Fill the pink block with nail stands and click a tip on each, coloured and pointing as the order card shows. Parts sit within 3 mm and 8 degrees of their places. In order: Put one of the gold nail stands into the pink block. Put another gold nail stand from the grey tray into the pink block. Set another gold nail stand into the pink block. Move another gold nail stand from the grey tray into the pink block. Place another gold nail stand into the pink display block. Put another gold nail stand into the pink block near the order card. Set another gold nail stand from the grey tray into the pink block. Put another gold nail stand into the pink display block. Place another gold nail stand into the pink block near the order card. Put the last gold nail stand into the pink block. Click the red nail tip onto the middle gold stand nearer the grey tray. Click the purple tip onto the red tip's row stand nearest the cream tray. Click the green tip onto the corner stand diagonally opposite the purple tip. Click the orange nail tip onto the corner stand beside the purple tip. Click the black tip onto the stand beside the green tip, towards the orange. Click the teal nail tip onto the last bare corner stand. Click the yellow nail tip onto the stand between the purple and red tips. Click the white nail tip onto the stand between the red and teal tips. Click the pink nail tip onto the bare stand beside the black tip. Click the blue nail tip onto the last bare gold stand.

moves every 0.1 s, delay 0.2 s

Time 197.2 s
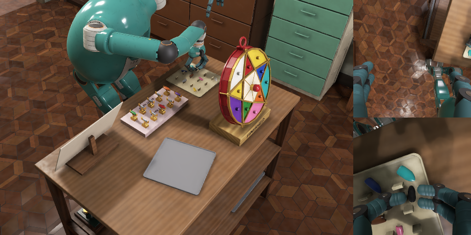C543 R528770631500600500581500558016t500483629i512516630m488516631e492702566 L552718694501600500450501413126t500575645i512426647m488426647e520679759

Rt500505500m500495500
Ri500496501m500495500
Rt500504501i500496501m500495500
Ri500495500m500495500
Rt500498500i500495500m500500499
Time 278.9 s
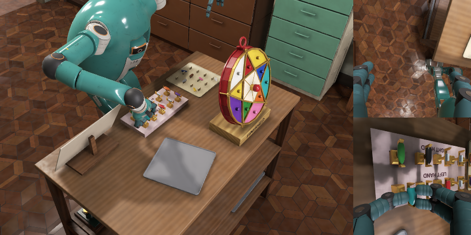C543 R473756527513586550554452569008t500487630i512512631m488511630e395687519 L552718695501600500450500413126t500575645i512426647m488426647e520679759

R500499500
R500498499
R500497499m500499501
R500497499
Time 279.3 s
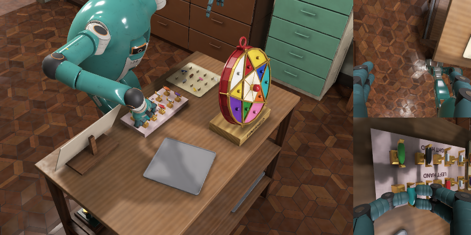C543 R473756527513586550554452569008t500486630i512512631m488511630e395687519 L552718694501600500450501413126t500575645i512426647m488426647e520679759

R500497500
R500498500
hold
hold
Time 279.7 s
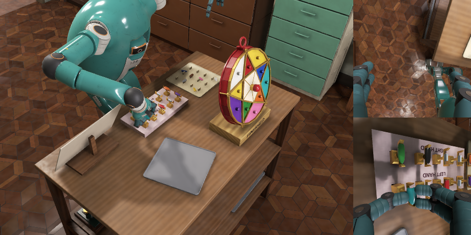C543 R473755527513586550554452569008t500486630i512512631m488511630e395687519 L552718694501600500450501413126t500575645i512426647m488426647e520679759

R500501500
R500503501
R500504501
R499504501
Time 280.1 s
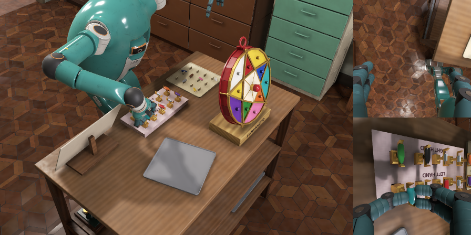C543 R473756527513586550554452569008t500486630i512512631m488511631e395687519 L552718694501600500450501413126t500575645i512426647m488426647e520679759

R499503500497500501500
R498502499494501502500
R498501499493501502500
R498501499492501503500
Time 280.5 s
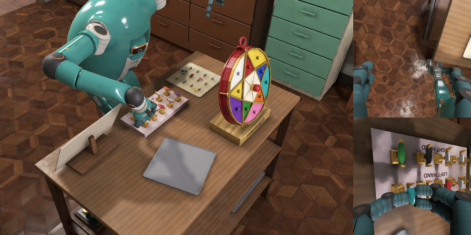C543 R473756527512589545555456571008t500487629i512512631m488512631e395687519 L552718695501600500450500413126t500575645i512426647m488426647e520679759

R498501499491501503500
R497501499490501503500
R497501498490501503500
R497501498491501503500
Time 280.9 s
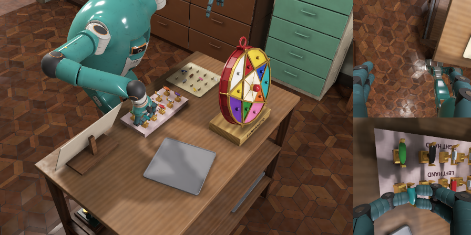C543 R472756527510594534557467575008t500487629i512512630m488512630e394686520 L552718695501600500450500413126t500575645i512426647m488426647e520679759

hold
R498502499498500501500
hold
R498502499
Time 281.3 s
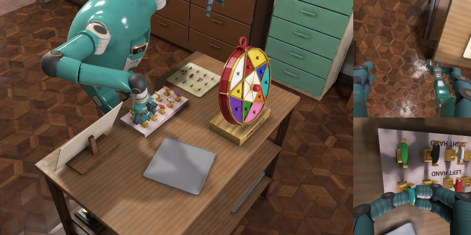C543 R472756526508596526559474577008t500487630i512512630m488512630e394686520 L552718695501600500450500413126t500575645i512426647m488426647e520679759

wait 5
Rt500504497i500498500
hold
hold
hold
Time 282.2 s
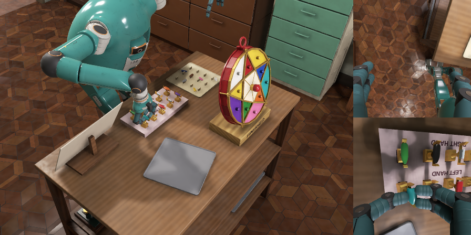C543 R472756526507596526559475577008t500487630i512512630m488512630e394686520 L552718695501600500450500413126t500575645i512426647m488426647e520679759

hold
hold
hold
hold
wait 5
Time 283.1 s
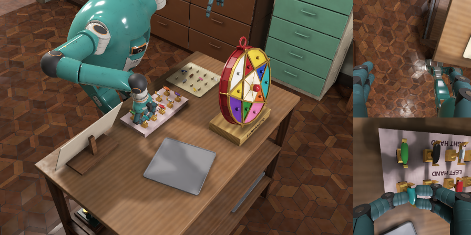C543 R472756526507596526559475577008t500487630i512512630m488512630e394686520 L552718695501600500450500413126t500575645i512426647m488426647e520679759

R499502500504501497500
R499502501509501494500
R500502501510501494500t500504497
R501502501510500495500
R501502502509499495500
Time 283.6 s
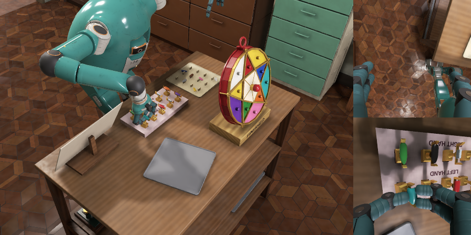C543 R472756527514593535558463573008t500487629i512513631m488512631e392685520 L552718694501600500450500413126t500575645i512426647m488426647e520679759

R502502502507500495500
R502501503506500496500
R502501503505500496500
R503501503504500496500t500502500i500496498m500496499
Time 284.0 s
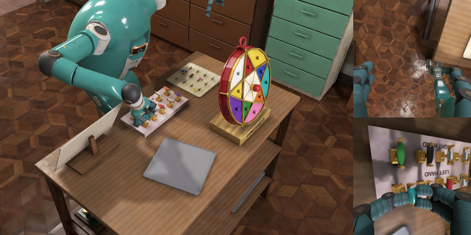C543 R473757528520587545554452569008t500488628i512513631m488513631e391685521 L552718694501600500450501413126t500575645i512426647m488426647e520679759

R502501503504500497500
R502501503
hold
R500500500
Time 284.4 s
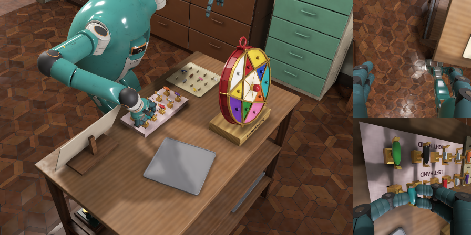C543 R474757529524584549552446566008t500487629i512513632m488512632e391686521 L552718695501600500450500413126t500575645i512426647m488426647e520679759

hold
hold
R500499500i500496497m500497498
hold
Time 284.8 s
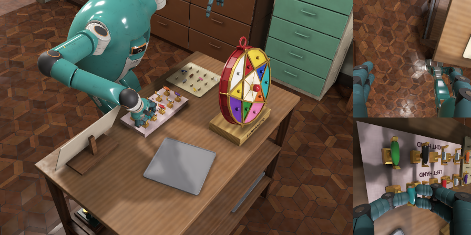C543 R474757529524583550552446566008t500487629i512513632m488512632e391686521 L552718695501600500450501413126t500575645i512426647m488426647e520679759

R500498500
R499497499
R499497499
R499497499
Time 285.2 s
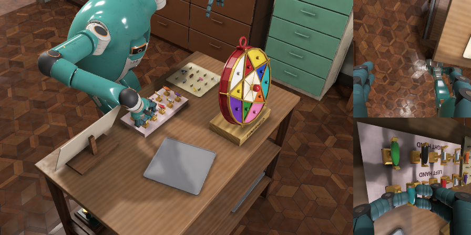C543 R474756529524583550552446566008t500487630i512512631m488511631e391685521 L552718694501600500450501413126t500575645i512426647m488426647e520679759

hold
hold
hold
hold
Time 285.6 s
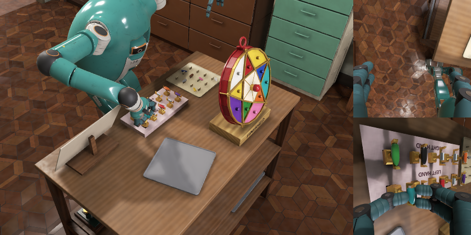C543 R473755528524583550552446566008t500486630i512512631m488511631e391685521 L552718694501600500450501413126t500575645i512426647m488426647e520679759

hold
hold
hold
hold
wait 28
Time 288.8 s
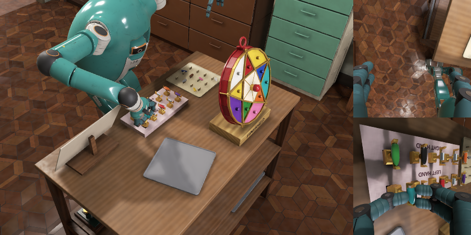C543 R473755528524583550552446566008t500486630i512512631m488511631e391685521 L552718694501600500450501413126t500575645i512426647m488426647e520679759

hold
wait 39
R500498500
R501496500
R501494500
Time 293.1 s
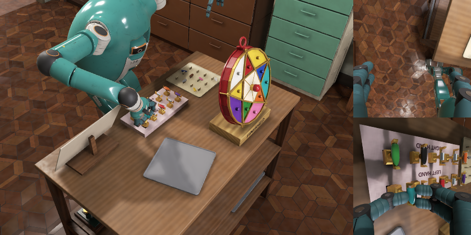C543 R473755528524583550552446566008t500486630i512512631m488511631e391685521 L552718694501600500450501413126t500575645i512426647m488426647e520679759

R502494500
R504493499
R506493498
R509494497
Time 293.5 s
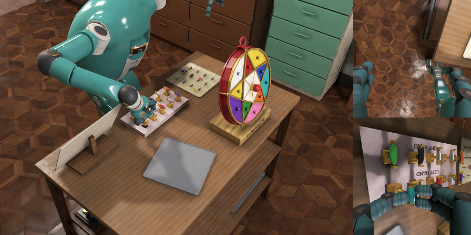C543 R474752528524583550552446566008t500486630i512512631m488511631e391685521 L552718695501600500450501413126t500575645i512426647m488426647e520679759

R512495495
R516496494
R518498494
R520499495500500499500
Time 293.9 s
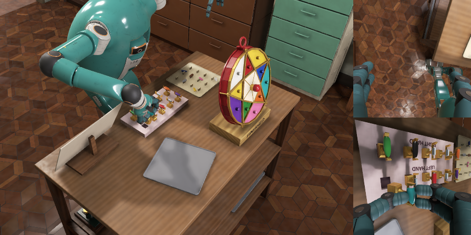C543 R479750527524583550552446566008t500486630i512512631m488511631e395687519 L552718695501600500450501413126t500575645i512426647m488426647e520679759

R521499495e519505495
R522499497501499499500e520503496
R522500499501499498500
R521501500501499498500
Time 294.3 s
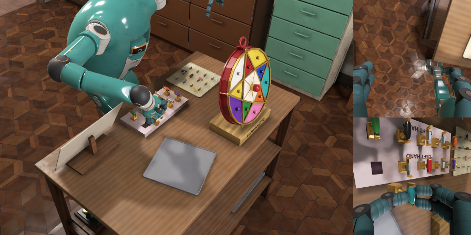C543 R487750524524583550551445566008t500486630i512512631m488511631e404689517 L552718694501600500450501413126t500575645i512426647m488426647e520679759

R519500501501499498500
R516501503501499498500
R513501504501500498500
R510501503501500499500
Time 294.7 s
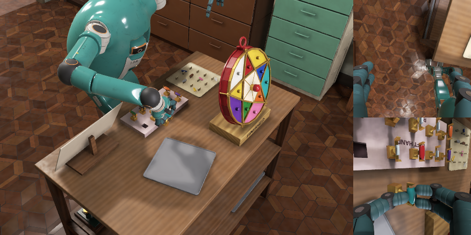C543 R496750524526581552548443566008t500486630i512512631m488511631e411692515 L552718694501600500450501413126t500575645i512426647m488426647e520679759

R507500502501500499500
R504500501
R501500501
hold
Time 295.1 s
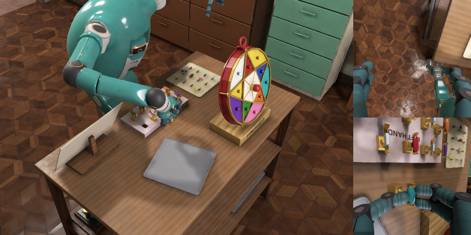C543 R500750526527580553547441565008t500486630i512512631m488511631e413693515 L552718694501600500450501413126t500575645i512426647m488426647e520679759

hold
hold
hold
Re502494501
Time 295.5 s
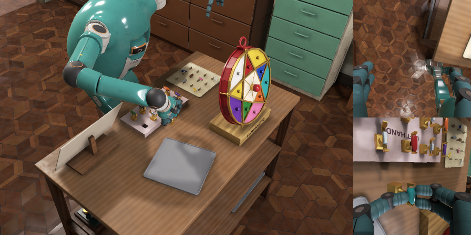C543 R501750526527580553547441565008t500486630i512512631m488511631e413693515 L552718694501600500450501413126t500575645i512426647m488426647e520679759

hold
Re502489502
R500500500e504487502
Re503489502
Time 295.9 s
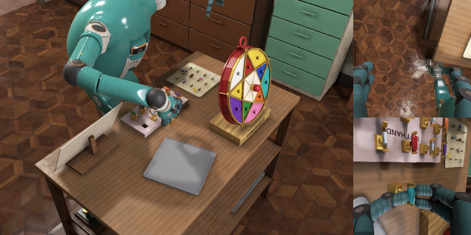C543 R500750526527580553547441565008t500486630i512512631m488511631e414690516 L552718694501600500450501413126t500575645i512426647m488426647e520679759

Re504490502
Re504488503
R500500501500499500500e505488503
Re505488503
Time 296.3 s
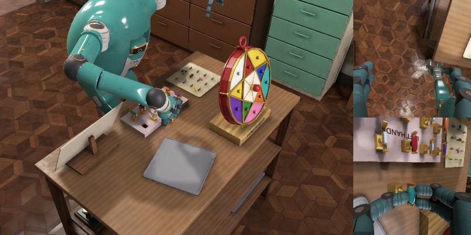C543 R500750526527580553547441565008t500486630i512512631m488511631e415685517 L552718694501600500450501413126t500575645i512426647m488426647e520679759

R501500500e505489503
Re505490503
Re505488504
Re506488504
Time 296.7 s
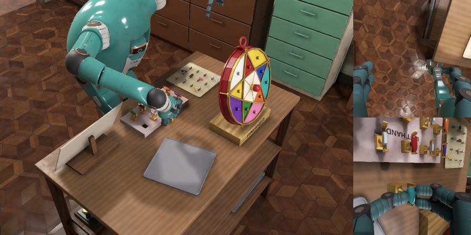C543 R501750526527580553547441566008t500486630i512512631m488511631e418680518 L552718694501600500450501413126t500575645i512426647m488426647e520679759

hold
R500500500e502495502
hold
hold
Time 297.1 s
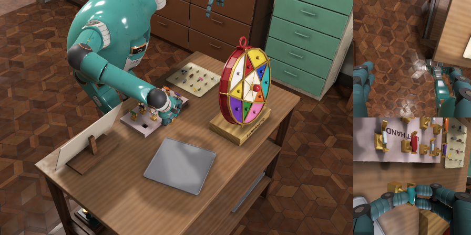C543 R500750526527580553547441566008t500486630i512512631m488511631e419676519 L552718694501600500450501413126t500575645i512426647m488426647e520679759

hold
hold
hold
R502500502501500500500
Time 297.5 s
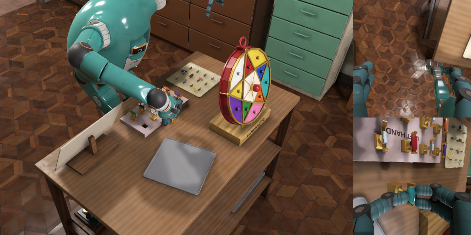C543 R501750526527580553547441566008t500486630i512512631m488511631e419676519 L552718694501600500450501413126t500575645i512426647m488426647e520679759

R504500504
R507500507501499499500e502506498
R510500510501499498500e502509497
R512500512502499498500e506507498
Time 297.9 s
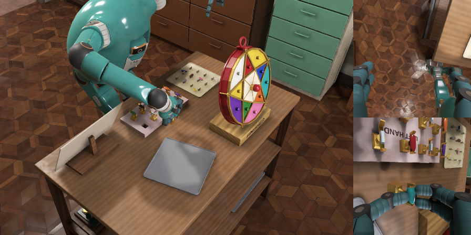C543 R502750528527580554546440565008t500486630i512512631m488511631e420677519 L552718695501600500450500413126t500575645i512426647m488426647e520679759

R514500516503498497500e509505499
R517500519504496496500
R518501522504496495500
R520501524505496494500
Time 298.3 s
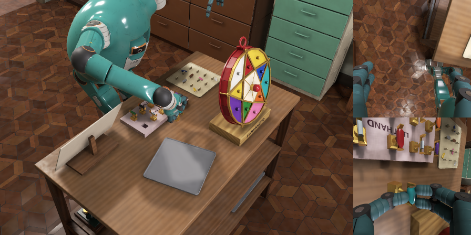C543 R509750534528576559541435564008t500486630i512512631m488511631e424680518 L552718694501600500450501413126t500575645i512426647m488426647e520679759

R520501525506495493500
R520502525506495493500
R520503525506495493500
R519503524506495494500
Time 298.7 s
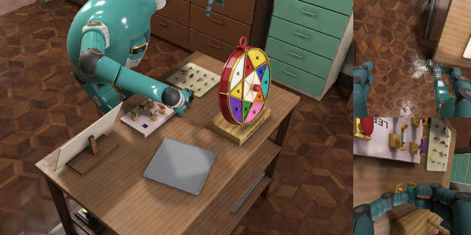C543 R517751544530569565531428562008t500486630i512512631m488511631e431683518 L552718695501600500450501413126t500575645i512426647m488426647e520679759

R517503523505496495500
R515504521504497496500
R514504519503497496500
R511505516503498497500
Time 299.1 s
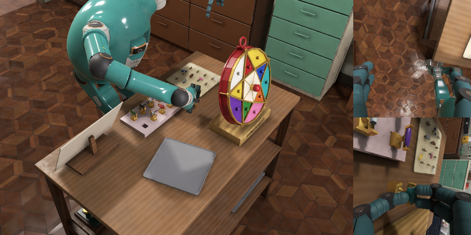C543 R526752556531561573520420557008t500486630i512512631m488511631e439688519 L552718694501600500450501413126t500575645i512426647m488426647e520679759

R508506512502499498500
R506506508
R504506505
R502506503
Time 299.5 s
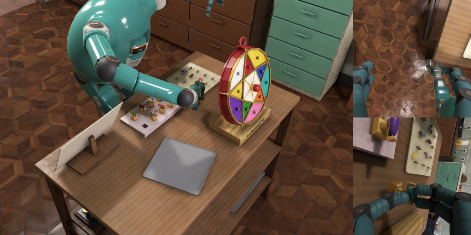C543 R530755561531557576516418555008t500486630i512512631m488511631e443691520 L552718694501600500450501413126t500575645i512426647m488426647e520679759

R501505501
hold
hold
hold
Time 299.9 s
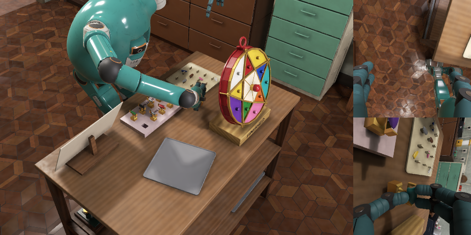C543 R530757562531557576516418555008t500486630i512512631m488511631e444692520 L552718694501600500450501413126t500575645i512426647m488426647e520679759

hold
hold
hold
R500501501499500497500
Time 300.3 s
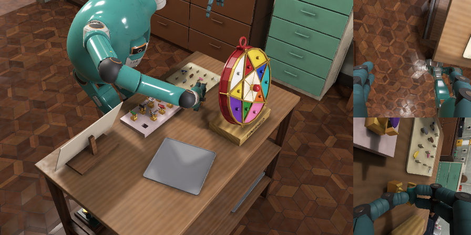C543 R530757562531557576516418555008t500486630i512512631m488511631e444692520 L552718694501600500450501413126t500575645i512426647m488426647e520679759

R500502502497500495500
R500502502497500495500e497496499
R501502501498500496500
R501502500499500498500
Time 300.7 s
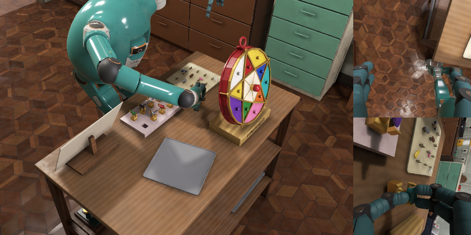C543 R530757563535558574511419558008t500486630i512512631m488511631e443691520 L552718694501600500450500413126t500575645i512426647m488426647e520679759

R500502500
R500501501
R500502501
R500502500
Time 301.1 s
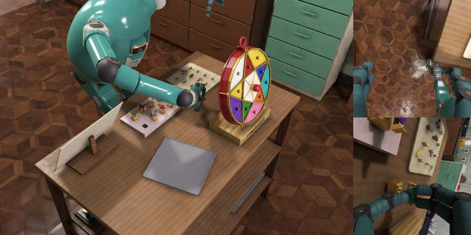C543 R531758563536558573510420559008t500486630i512512631m488511631e442691520 L552718694501600500450501413126t500575645i512426647m488426647e520679759

hold
R500501500
R500502500
R500502500
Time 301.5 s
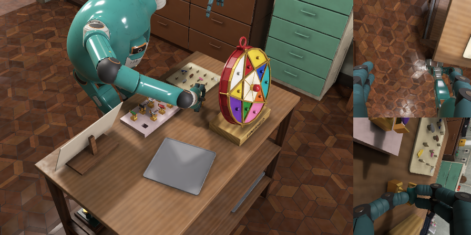C543 R531759563535558573510420559008t500486630i512512631m488511631e443692520 L552718694501600500450501413126t500575645i512426647m488426647e520679759

R500502500
R500500500
hold
hold
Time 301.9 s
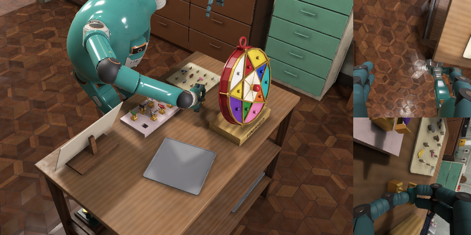C543 R531759563535558573510420559008t500486630i512512631m488512631e443692520 L552718695501600500450501413126t500575645i512426647m488426647e520679759

hold
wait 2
L502502493498504500500t500495500i500505500m500505500
R500500499 L505504485497507501500t500488500i500512500m500512500
R499501499 L506506480496509502500t500488500i500512500m500512500
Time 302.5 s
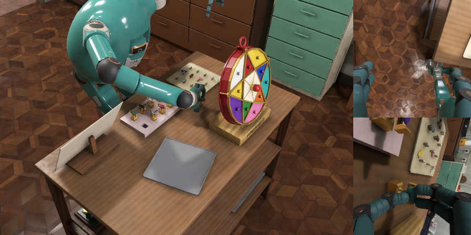C543 R531759563535558573510420559008t500486630i512512631m488512631e443692520 L552718693501600499448500415126t500574646i512427647m488427647e521679759

R499501499 L506507477495511502500t500490500i500511500m500511500
R499501498 L506507475494512501500t500493500i500511500m500511500
R499501498 L507508473493512501500t500495500i500511500m500511500
R499501498 L507509471492513501500t500495500i500511500m500511500
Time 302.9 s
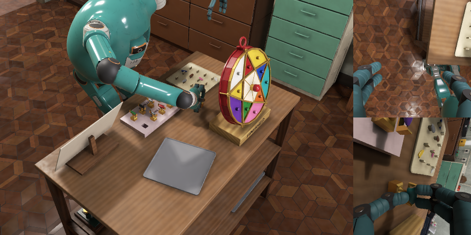C543 R530759562536558573510420559008t500486630i512512631m488512631e442692520 L554721683497600492435492424100t500560646i512443647m488443647e527680754

R499501499 L506510469492513501500t500494500i500511500m500511500
R499501499 L505510467492514501500t500492500i500511500m500511500
R499500499 L504511465491514501500t500491500i500511500m500511500
R499500498 L503512463490515501500t500491500i500512500m500512500
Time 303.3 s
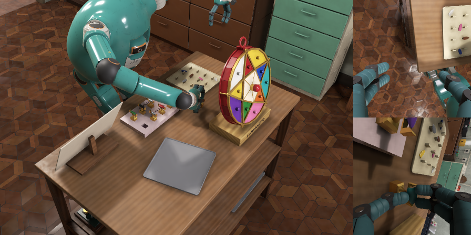C543 R530760562536558573510420559008t500486630i512512631m488512631e442692519 L557725670492598482422483440079t500553646i512456647m488456647e534682748

R499500499t500504497i500497499m500498500 L503512463490515501500t500491500i500510500m500510500
L502512462489515501500t500492500i500505500m500505500e516508481
L500513460489515500500t500492500i500504500m500504500e515508481
L499513460489514500500t500493500i500501500m500501500
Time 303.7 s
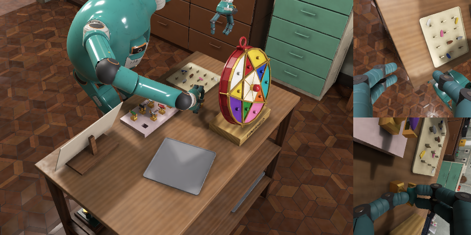C543 R529760561535558573510420559008t500487630i512512631m488512631e441692519 L557731650483593468410472466056t500541646i512468647m488468647e542686740

L498514460488514500500t500490498i500510498m500510498
L497514460487513499500t500497500i500501500m500501500
L496515459487513499500t500492499i500505499m500505499
L495514459487512499500t500499500i500497500m500497500
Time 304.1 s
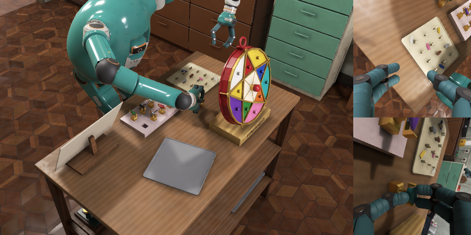C543 R529760561535558573510420559008t500487630i512512631m488512631e442692519 L556736635476588458406469489042t500532645i512473646m488473646e548692730

L494514460487512499500i500497500m500497500
L492514462487511499500e509517477
L491514462487510498500
L491514463487509498500
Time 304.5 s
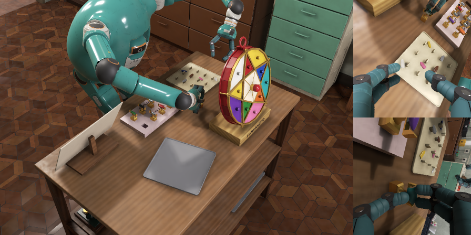C543 R529760561535558573510420559008t500487630i512512631m488512631e442692519 L552743614467577446406470515043t500531645i512471646m488471646e553701720

L491514464487508498500
L491514466488507498500
L489513467488507498500
L489512469488506498500
